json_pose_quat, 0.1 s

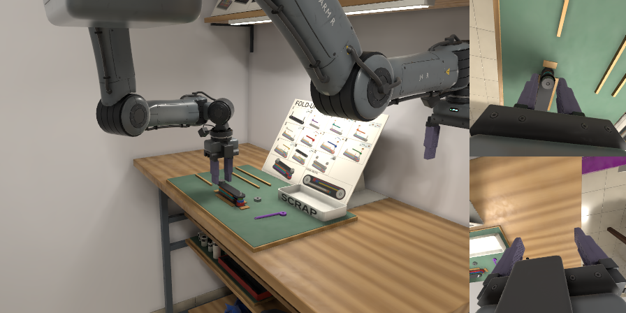R 637 -194 224, 0 0 -100, 0 -100 0, 94. L 369 347 64, 0 0 -100, 100 2 0, 35. Base. Camera -161 -628 452, 49 83 -28, 86 -51 0
{"right": {"position": [0.637, -0.194, 0.224], "rotation": [0.000, 1.000, 0.000, 0.000], "gripper": 0.094}, "left": {"position": [0.369, 0.347, 0.064], "rotation": [0.000, 0.700, 0.714, 0.001], "gripper": 0.035}, "base": [0.000, 0.000, 0.000]}

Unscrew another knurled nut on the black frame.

{"right": {"position": [0.636, -0.194, 0.224]}, "left": {"position": [0.368, 0.347, 0.064], "rotation": [0.000, 0.847, 0.531, 0.001]}}
